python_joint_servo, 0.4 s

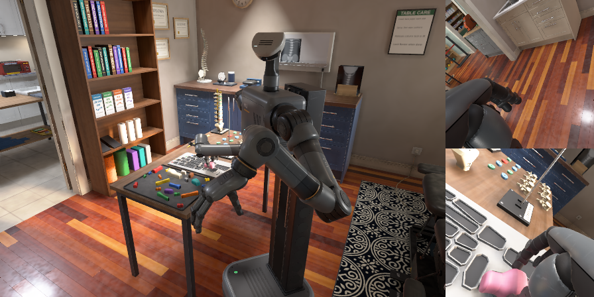R joints -27 3 15 113 -23 -108 119, 178 -493 69, -1 -3 -100, -81 -58 3, 19, tips 16 22 123, 26 70 125, 6 45 63, -14 42 57. L joints -7 48 37 133 60 -99 11, 421 455 398, 0 0 -100, -100 0 0, 96, tips 17 13 122, 29 -106 123, 6 -107 125, -18 -107 121. Torso joints 728. Base. Camera 586 1006 833, -28 -87 -39, -95 31 -1
right.servo_j([-0.476, 0.045, 0.266, 1.971, -0.406, -1.892, 2.074])
right.gripper.move(0.019)
right.move_thumb(0.016, 0.022, 0.123)
right.move_index(0.026, 0.070, 0.125)
right.move_middle(0.006, 0.045, 0.063)
right.move_ring(-0.014, 0.042, 0.057)
left.servo_j([-0.124, 0.843, 0.648, 2.321, 1.054, -1.729, 0.198])
left.gripper.move(0.096)
left.move_thumb(0.017, 0.013, 0.122)
left.move_index(0.029, -0.106, 0.123)
left.move_middle(0.006, -0.107, 0.125)
left.move_ring(-0.018, -0.107, 0.121)
torso.move(0.728)
base.move(0.000, 0.000, 0.000)

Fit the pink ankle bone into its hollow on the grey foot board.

right.servo_j([-0.496, 0.014, 0.297, 1.936, -0.401, -1.868, 2.123])
right.gripper.move(0.004)
right.move_thumb(0.019, 0.041, 0.118)
right.move_index(0.024, 0.051, 0.120)
right.move_ring(-0.013, 0.043, 0.056)
left.servo_j([-0.123, 0.843, 0.649, 2.321, 1.055, -1.729, 0.198])
